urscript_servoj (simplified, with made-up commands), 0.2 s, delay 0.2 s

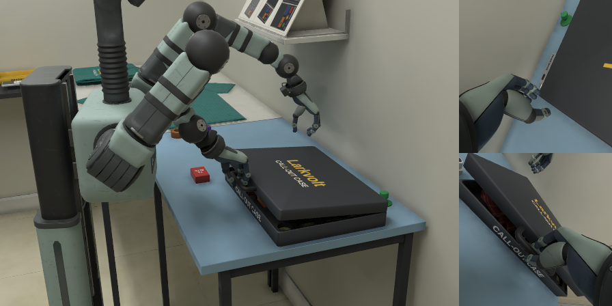R joints 139 -2 75 143 69 15 40, 339 12 883, 9 2 -100, 96 26 9, 1, tips 13 31 105, 18 46 106, 3 44 105, -11 44 104. L joints 146 4 -12 92 -12 -31 -8, 558 267 926, -25 2 -97, -96 9 25, 31, tips 13 -17 105, 17 -61 105, 3 -61 105, -11 -62 102. Torso joints 613. Base. Camera 258 -1296 1484, 5 93 -37, 100 -6 -2
right: servoj([2.4252, -0.0399, 1.3108, 2.4884, 1.1966, 0.2678, 0.7029])
right: rq_move(251)
right: set_thumb([0.013, 0.031, 0.105])
right: set_index([0.018, 0.046, 0.106])
right: set_middle([0.003, 0.044, 0.105])
right: set_ring([-0.011, 0.044, 0.104])
left: servoj([2.5503, 0.0612, -0.2092, 1.6119, -0.2089, -0.5475, -0.1395])
left: rq_move(156)
left: set_thumb([0.013, -0.017, 0.105])
left: set_index([0.017, -0.061, 0.105])
left: set_middle([0.003, -0.061, 0.105])
left: set_ring([-0.011, -0.062, 0.102])
set_torso([0.613])
set_base([0.000, 0.000, 0.0000])

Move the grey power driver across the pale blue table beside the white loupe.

right: servoj([2.4220, -0.0328, 1.3055, 2.4888, 1.1948, 0.2710, 0.6949])
right: rq_move(255)
right: set_index([0.017, 0.042, 0.105])
right: set_middle([0.003, 0.043, 0.105])
right: set_ring([-0.011, 0.041, 0.102])
left: servoj([2.4911, 0.0127, -0.1521, 1.5196, -0.1182, -0.5602, 0.0349])
left: rq_move(155)
set_base([0.000, 0.000, 0.0018])
